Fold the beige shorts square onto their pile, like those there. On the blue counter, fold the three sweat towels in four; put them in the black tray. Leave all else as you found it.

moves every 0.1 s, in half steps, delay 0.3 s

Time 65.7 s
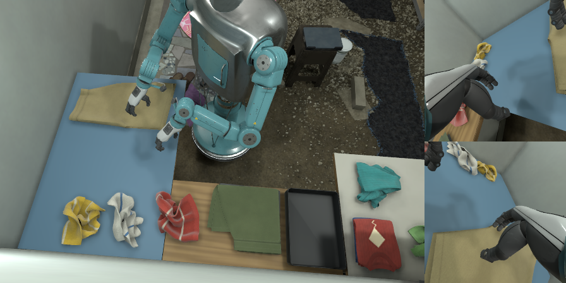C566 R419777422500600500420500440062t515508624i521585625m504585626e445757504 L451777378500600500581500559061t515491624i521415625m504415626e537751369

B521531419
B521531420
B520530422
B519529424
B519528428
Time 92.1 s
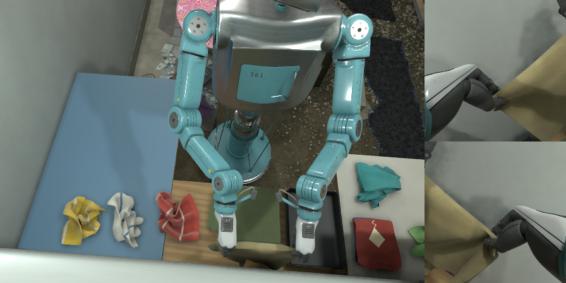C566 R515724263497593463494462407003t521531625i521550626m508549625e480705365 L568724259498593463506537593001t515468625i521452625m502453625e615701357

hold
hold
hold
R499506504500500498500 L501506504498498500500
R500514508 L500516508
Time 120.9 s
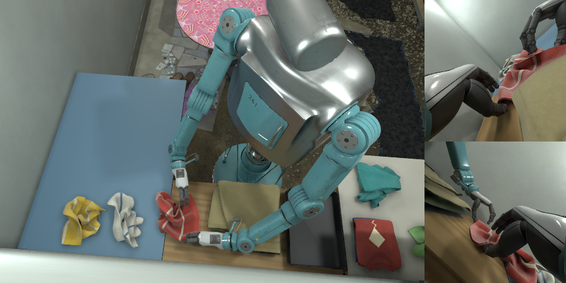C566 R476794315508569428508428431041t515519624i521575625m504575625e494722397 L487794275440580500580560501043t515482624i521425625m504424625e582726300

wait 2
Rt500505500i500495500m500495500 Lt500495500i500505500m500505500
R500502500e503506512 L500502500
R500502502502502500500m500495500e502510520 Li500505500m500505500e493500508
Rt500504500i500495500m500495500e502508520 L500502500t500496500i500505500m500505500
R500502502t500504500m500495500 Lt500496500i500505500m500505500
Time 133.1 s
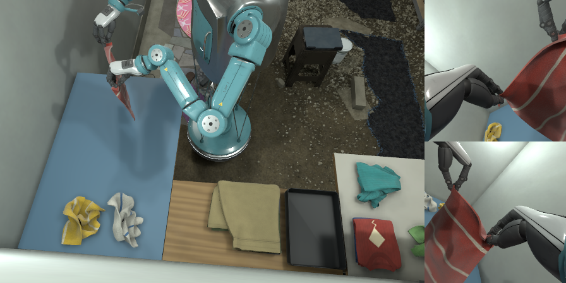C566 R397707453470588463444453432000t515539625i522550626m503546625e426679561 L416707406454588492587547515000t514463625i522449626m504453625e504699359

hold
hold
hold
hold
hold
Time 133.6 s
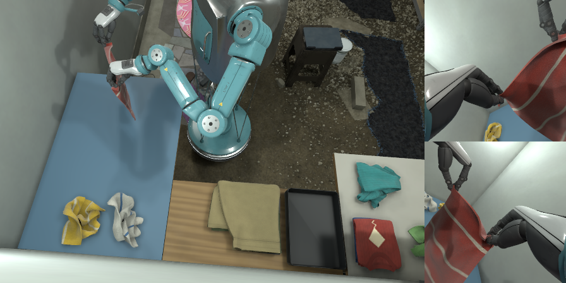C566 R397707453470588463444453432000t515539625i522550626m503546625e426679561 L416707406454588492587547515000t514463625i522449626m504453625e504699359

hold
hold
hold
hold
R492500491 L492494493
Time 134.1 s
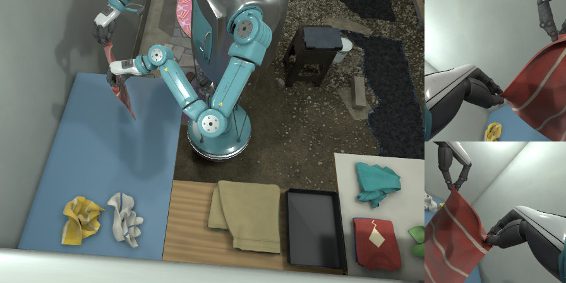C566 R397707453470588463444453432000t515539625i522550626m503546625e426679561 L416707406454588492587547515000t514463625i522449626m504453625e504699359

R482498483 L486488484500498502500
R470496474498500502500 L477480476498496502500
R462496465497500503500 L471476469498494502500
R457498462 L466476466499494504500
R457498462497500503500 L466478466499494504500
R459498462 L468482466501494504500
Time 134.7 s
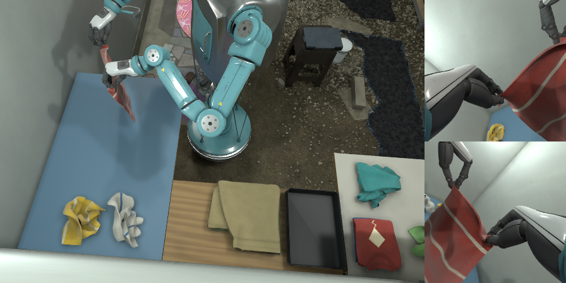C566 R391707448469587462445451432000t515539625i522550626m503546625e424679556 L411704401453588490586548517000t514463625i522449626m504453625e503697359

R459498462497502503500 L468482466501496504500
R457500462e487496460 L466486466499496504500
R457500462497500503500 L466490466499494504500
R457498462 L468492466498494502500
R458500464498502502500 L469494468498494502500e489488498
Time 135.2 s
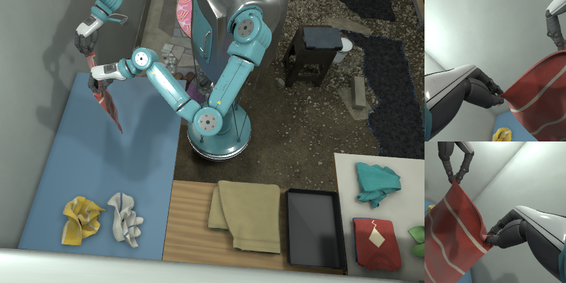C566 R379707437468586460445449434000t515539625i522550626m503546625e420680545 L401699391450586487583551522000t514463625i522449626m504453625e500694359

R458500464497502503500 L468498466499494504500
R459502462 L468502466499496504500
R459502462497500503500 L468502466499496504500
R458504464497502505500 L468502466499494504500
R458506464 L466506466499494504500
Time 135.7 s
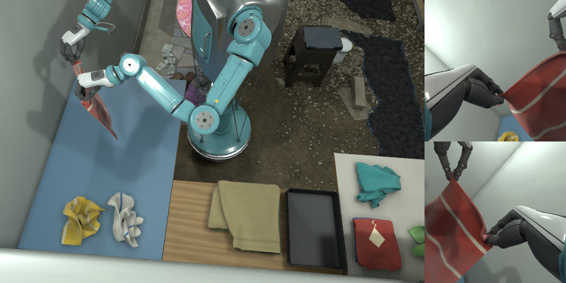C566 R369707428466584458446446435000t515539625i522550626m503546625e418679534 L393698383449584484581554525000t514463625i522449626m504453625e497693359

R457506462498502502500 L467508468499494504500
R457508462497500503500 L468510466
R459510462497500503500 L468510466498496502500
R460512464497502503500 L469512468499494504500
R460510466 L471514469499494504500
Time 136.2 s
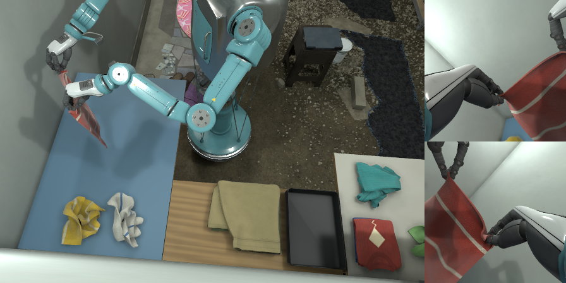C566 R358708417464583457447444437000t515539625i522550626m503546625e418678519 L385700374447583481578556528000t514463625i522449626m504453625e494692361

R467510470 L476514472498496502500
R475504479498502502500 L481510479498498502500
R486502491 L490506490
hold
hold
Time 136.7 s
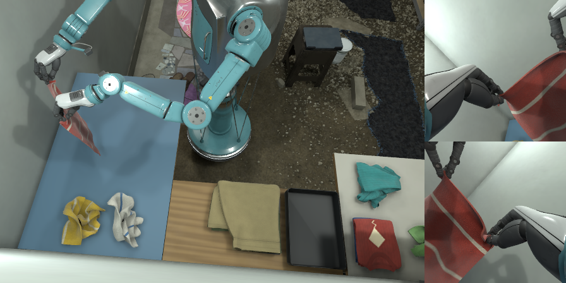C566 R349711409462581455447442438000t515539625i522550626m503546625e421675503 L377703366446581478575558531000t514463625i522449626m504453625e491693364

R500500500
hold
hold
hold
R505510503 L505508503e503500497
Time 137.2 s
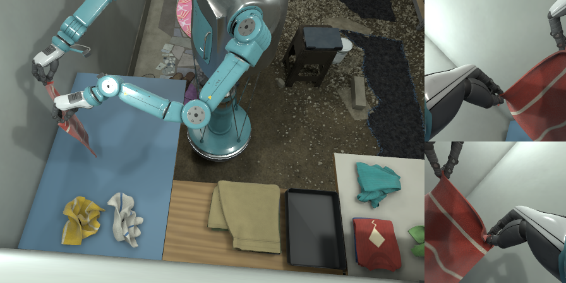C566 R348711409462581455447441439000t515539625i522550626m503546625e421675502 L377703366446581478575559531000t514463625i522449626m504453625e491693364

R509520506 L509520506e508506498
R514532509 L514532509e515516501
R517540513 L519538512e517524503
R520546516 L521544514500498500500e519526502
R522544516 L524544515
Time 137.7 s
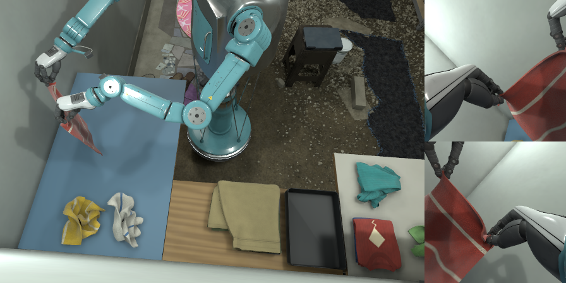C566 R350714410462581455447441439000t515539625i522550626m503546625e422679504 L379707367446581478575559531000t514463625i522449626m504453625e493694364

R522540518 L524540517500500498500
R527538519 L527538519
R527538519502498500500 L528538518
R527538519 L529538520
R527536519 L528538518
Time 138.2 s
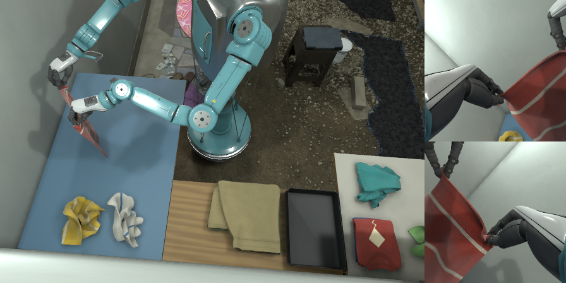C566 R356725414462581456447441439000t515539625i522550626m503546625e424691511 L385718372446581477575558531000t514463625i522449626m504453625e498701365

R529536520 L529538520
R529536520 L529536520500500498500
R529536520e516530525 L529536520
R528536518 L528538518
R528536518502500500500 L530538518502500500500e523514503
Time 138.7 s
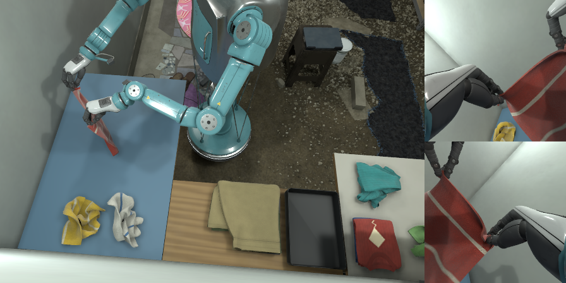C566 R363735419462582456447442438000t515539625i522550626m503546625e428701518 L392728377447582477575558531000t514463625i522449626m504453625e504707366

R529536520 L531536520e523514503
R527534521 L529536520
R527538521 L529538522500500498500
R527536519 L529536522
R529536520 L529536520
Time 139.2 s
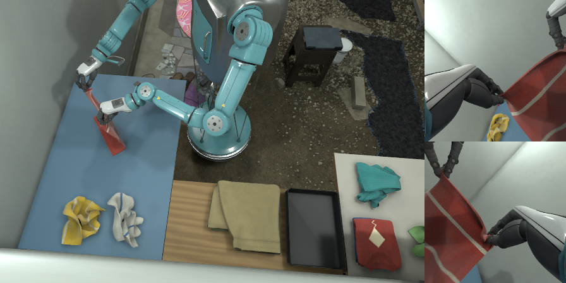C566 R371745425462582457447443437000t515539625i522550626m503546625e434708524 L401739383447582478576557532000t514463625i522449626m504453625e510712368

R529534520 L531536520
R529534520502500498500 L531536520
R528534518 L531536520
R527534519 L529534520502500498500e520512506
R529534520 L529534520e518510506
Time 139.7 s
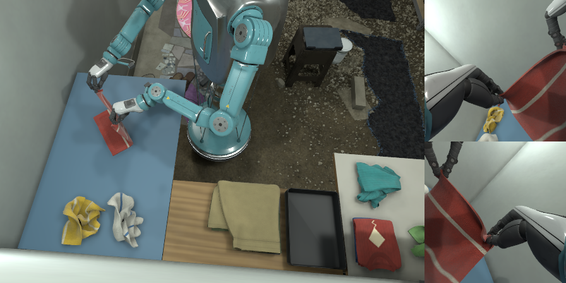C566 R379755430463582457447443437000t515539625i522550626m503546625e441715529 L409748388448582478576557532000t514463625i522449626m504453625e517717371

R529534520 L531536520e520512508
R529532520 L531536522
R528532518502502500500 L531536522
R529532520 L531534520
R529532520 L531534520500500498500
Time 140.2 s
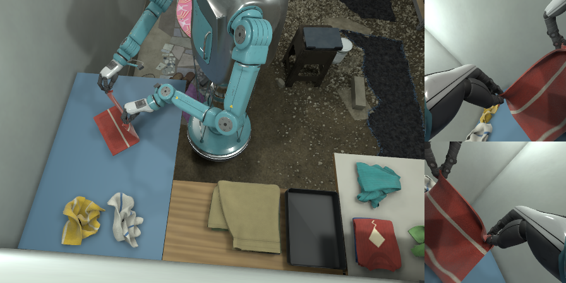C566 R386763435464583457447444437000t515539625i522550626m503546625e449722534 L416757393448583478576556532000t514463625i522449626m504453625e522720373

R529532520 L531534522
R528532518 L531534522
R529532520502500498500 L531534522
R529530520 L531534522502500500500
R527530521 L531534522502500498500e517506511
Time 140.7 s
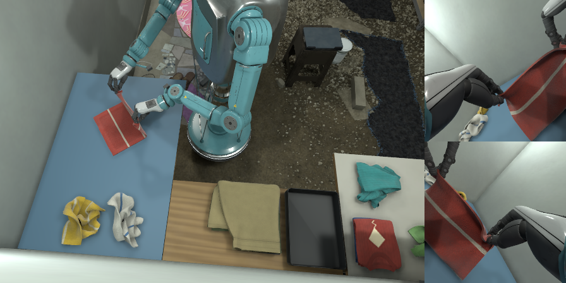C566 R393771440463583458446444437000t515539625i522550626m503546625e458727537 L424766399449583478577555532000t514463625i522449626m504453625e528724377

R530532518 L531534522e514504509
R529532520502500500500 L533534522
R529530520 L533534522
R529530520 L531534522
R528530518 L531532522502500498500
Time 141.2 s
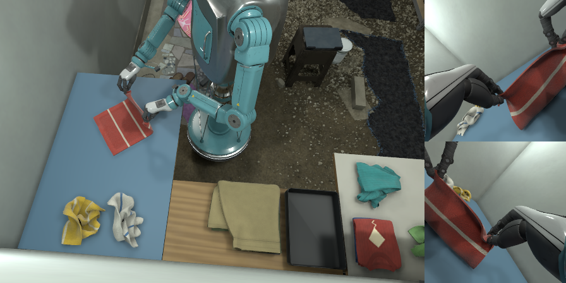C566 R401779445464584459446446436000t515539625i522550626m503546625e468730539 L433774405450584479577554532000t514463625i522449626m504453625e533726381

R527530519502500498500 L531534522
R527528519 L531534522
R524526517 L531534522
R524528517 L531534522
R524528515 L531536520
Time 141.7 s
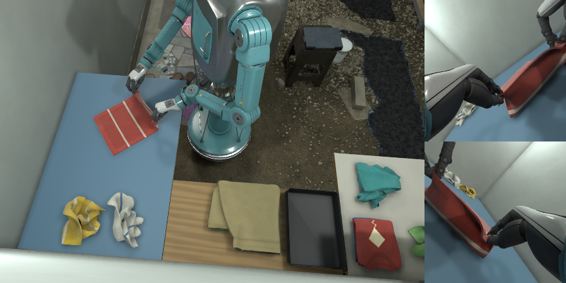C566 R408787451465585459445447436000t515539625i522550626m503546625e477732540 L441783411451585479578553533000t514463625i522449626m504453625e537728386

R522528516 L531536520
R519524514 L529534520
R517520513 L524528517e500504510
R512514508 L517522511500500498500e499502506
L507512505
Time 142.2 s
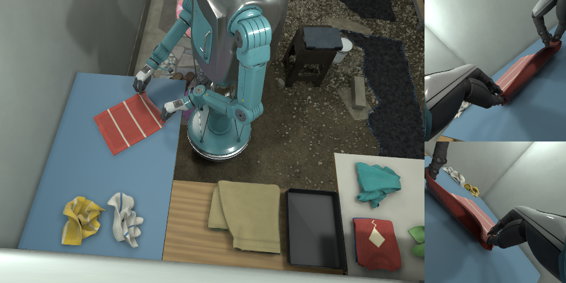C566 R414794455465585459445447436000t515539625i522550626m503546625e485733538 L449793416451584479578553533000t514463625i522449626m504453625e540730391

R500504502 L502504502
hold
R500502500
hold
hold
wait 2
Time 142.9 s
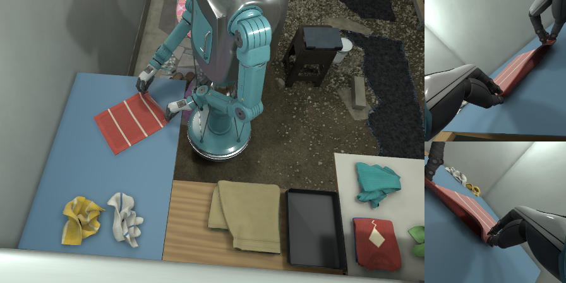C566 R416796456465585459445447436000t515539625i522550626m503546625e487734538 L451795418451585479578553533000t514463625i522449626m504453625e540731392

hold
R498500498t503529487i497482491m502494496 L500498498t504471487i496519491m501505496
R498498498t501510495i499498498m501506500 L500496498t502489495i498503498m500493500
R498496500t500487499i499516500m501523501 L500494500t501511499i499484500m500480501
R500494500t499478500i500522500m500527502 Lt500519500i499479500m500476501
R500494500t500476500i499522499m502523500 L500494500t501521500i499479499
R500494500t500486500i499513499m501511499 L500494500t500512500m500489500
R500494500t500496500i499504500 L500494500t500504500m500496500
R500494498t500501500 L500496500i500499500
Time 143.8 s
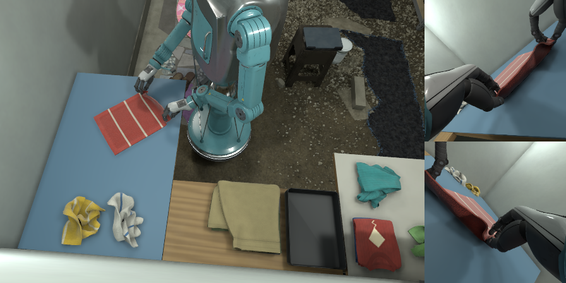C566 R416795456465585460445447436026t515526625i522567626m503568626e487733539 L451795417451585479578553533026t515474625i522434626m504432625e540730391

Lt500499500
Rm500499501
hold
hold
hold
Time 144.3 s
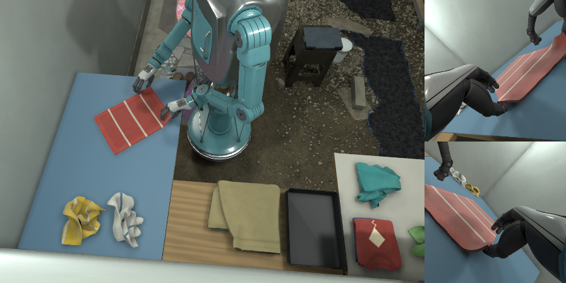C566 R416794456465585460445447436040t515519624i521575626m504574626e487733540 L451793417451585479578553533040t515481624i521426625m504426625e541730391

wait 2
R508498507 L513498505
R515496513 L525494511
R522484524 L534484513
R523470530 L531472512
R515464523505506495500 L515466505503504493500
R503464512510512488500e467484546 L497464497505508485500
R491464504513518483500e446484536 L479464488506510480500
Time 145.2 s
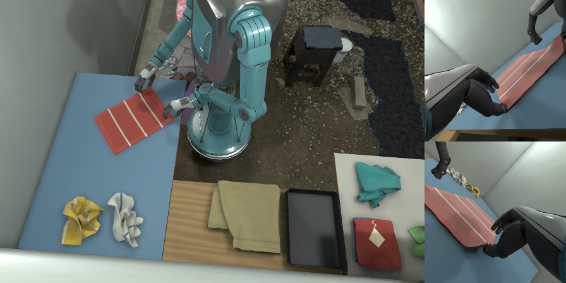C566 R419791459465585460445447436040t515519624i521575626m504574626e490732546 L457791420451585479578553533040t515481624i521426625m504426625e545729390

R484462503517520482500 L466462483508512478500
R484460503517518482500 L457460479508512478500e463482453
R484460503515516483500 L454458477506512480500e455480454
R482460502513516485500 L452458477506510482500e452480459
R480460500512514487500 L452458476506510482500
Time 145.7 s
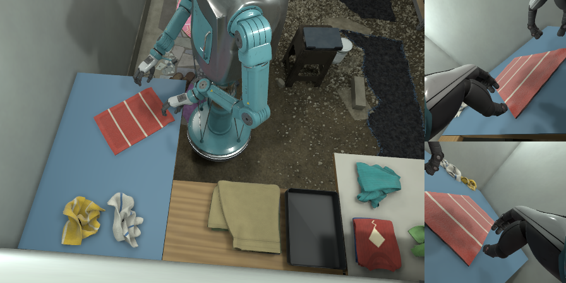C566 R419781462472592473431461439040t515519624i521575626m504574626e478728554 L453782418464592487588539528040t515481624i521426625m504426625e542725380

R480460500512514487500 L452460476505508485500
R480462500510512488500 L452464476505508485500
R482470500508510490500 L459470482504506489500
R488478501507508492500 L471478488502504491500
R494488499 L486488493
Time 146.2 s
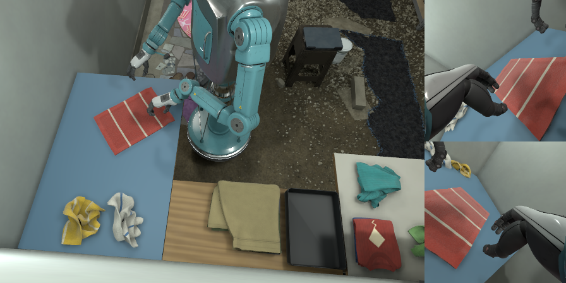C566 R414771463481597487419477446040t515519624i521575626m504574626e469727551 L441771412478597494595523522040t515481624i521426625m504426625e530720371

R498496500
hold
hold
R506504499500506500500t500495500i500505500m500506500 L495504497502504498500t500506500i500494500m500494500
R512508497500514498500t500493500i500507500m500507500 L488508490502508498500t500507500i500493500m500493500
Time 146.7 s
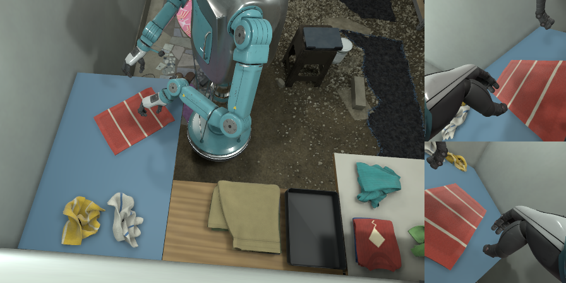C566 R412767464485599491416483449040t515519624i521575626m504574626e467727549 L436767409483598496596518519040t515481624i521426625m504426625e526718369

R521512493501522496500 L480514484499512496500
R527514492501528494500 L477516478499516494500
R531516491501532494500 L473516477500518492500
R529518492501532494500 L473518477500518492500
R529518492503532493500e530512459 L473518477501518494500
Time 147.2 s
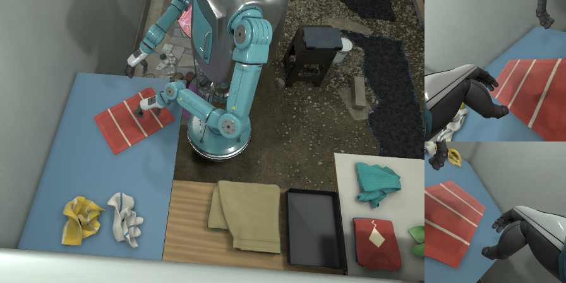C566 R416769463487599493409485461053t515513624i521581626m504581626e473731543 L433770406485599497598515511053t515487624i521419625m504419626e523716367

R529518492502532491500e517506464 L473516477501518494500
R531518491501532494500e509504467 L473516477501518494500
R531516491501532494500e515504464 L473516479501518494500
R529516492501532494500 L473518479501518494500
R529516492500530492500 L473516477501518494500
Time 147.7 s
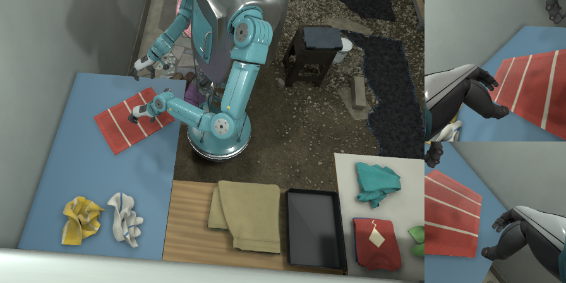C566 R424774461492600497401492489053t515513624i521581626m504581626e480733533 L426774400492600500600508495054t515488624i521419625m504419625e515710364

R529518492501530494500 L473516477498518492500
R529518494503530493500 L473516479498518492500
R523514495501526494500 L478514482501514494500
R515508495501518496500 L485508485501510496500
R510504498502510498500 L492504493
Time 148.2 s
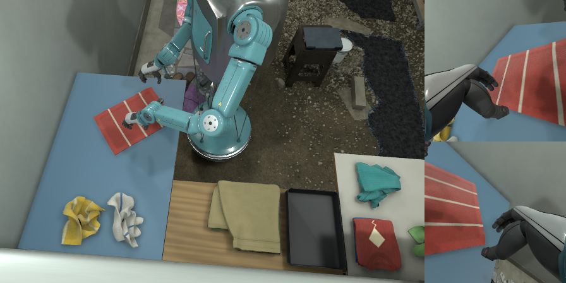C566 R432779459497600500402497518053t515513624i521581626m504581626e487734522 L419779395498600500598502478054t515488624i521419625m504419625e505704363

R504502499
hold
L500500500
hold
Re487502507
Re470500513 Le497494497
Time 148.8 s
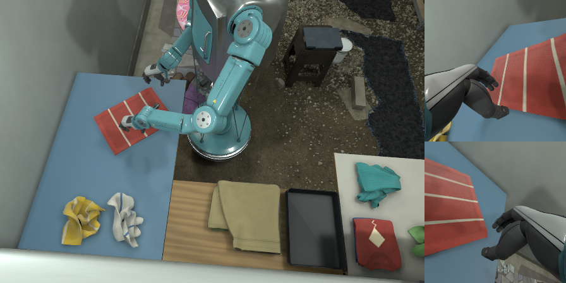C566 R435780458500600500404500527053t515513624i521581626m504581626e489734519 L417780393500600501597500474054t515488624i521419625m504419625e502703363

Re463498516
hold
hold
hold
hold
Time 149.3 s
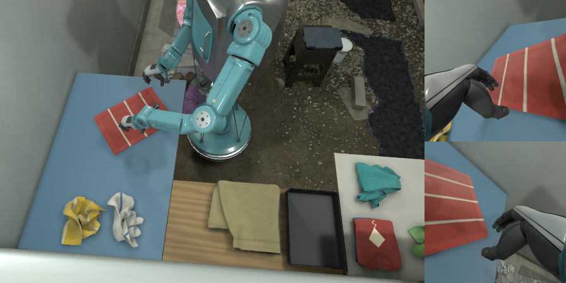C566 R434780458499600500404499526053t515513624i521581626m504581626e484734521 L417780393500600501597500474054t515488624i521419625m504419625e501702363

hold
B500503497
B502511487
B504522475
B506532463
B507541452
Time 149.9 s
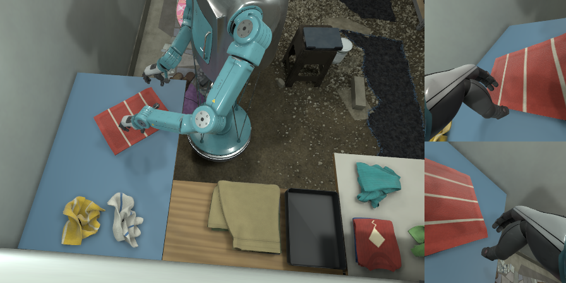C566 R435780458500600500404500528053t515513624i521581626m504581626e485734520 L416780393500600500596500473054t515488624i521419625m504419625e500702362

B509549443
B511555435
B512559430
B513562426
B514563425
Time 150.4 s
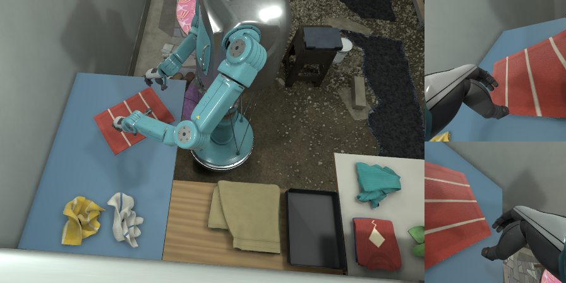C566 R437780451500600500411500546053t515513624i521581626m504581626e498734502 L406780391500600500589500455054t515488624i521419625m504419625e482702344

B514563426
B512560429
B511555434
B510549441
B508542450
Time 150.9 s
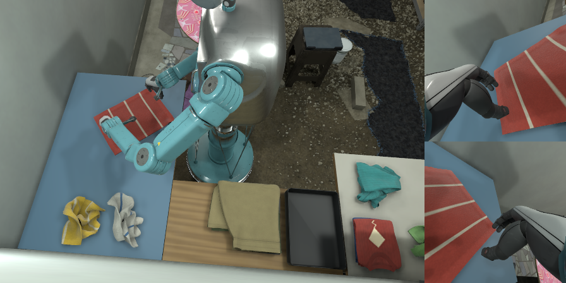C566 R436780441500600500428500569053t515513624i521581626m504581626e510734473 L390780392501600500573500431054t515488624i521419625m504419625e450702325

B506534460
R500500502 B504524472
B502514484
hold
hold
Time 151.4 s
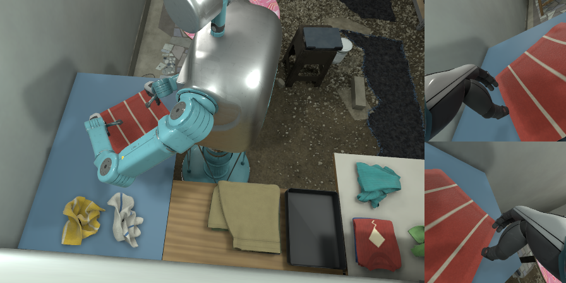C566 R435780434500600501441499581053t515513624i521581626m504581626e513734453 L381780394501600500559500420054t515488624i521419625m504419625e428702319

hold
hold
hold
hold
hold
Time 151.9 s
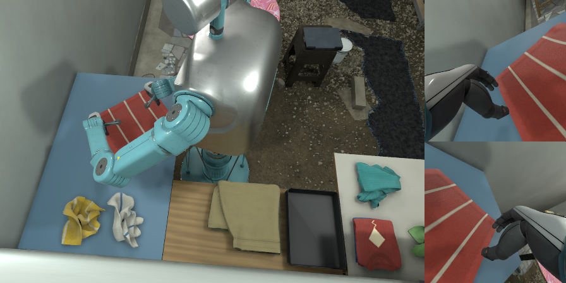C566 R435780435500600501442500581053t515513624i521581626m504581626e513734452 L380780395501600500559500419054t515488624i521419625m504419625e427702318

R501510504 L497510505
R500524508 L494522509
R501538514500502500500 L493538516500502500500
R501546516 L492546518
R501554514498502500500 L493552514498502502500
